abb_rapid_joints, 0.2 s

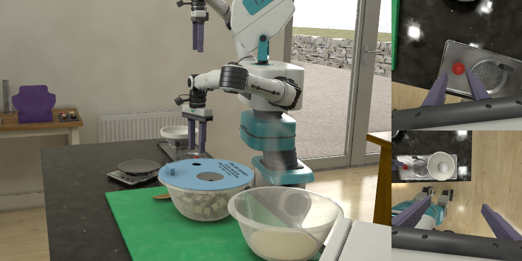R joints -7 143 51 88 149 -114 41, 300 -250 435, 0 0 -100, 0 -100 0, 128. L joints 110 37 -106 121 -78 80 114, 362 127 77, 0 1 -100, 54 -84 -1, 46. Torso joints 388. Base. Camera 653 1884 590, -16 -96 -24, -99 16 1
T_ROB_R: MoveAbsJ [-6.7,142.7,50.5,88.5,148.8,-114.3,41.0], vmax, fine, tool0;
T_ROB_R: g_MoveTo 128.0;
T_ROB_L: MoveAbsJ [110.5,37.4,-105.7,121.4,-77.7,79.6,113.6], vmax, fine, tool0;
T_ROB_L: g_MoveTo 46.3;
Set_torso [387.6];
Set_base [0.0,0.0,0.0];

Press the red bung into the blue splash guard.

T_ROB_L: MoveAbsJ [110.2,37.0,-105.5,121.4,-77.8,79.2,113.3], vmax, fine, tool0;
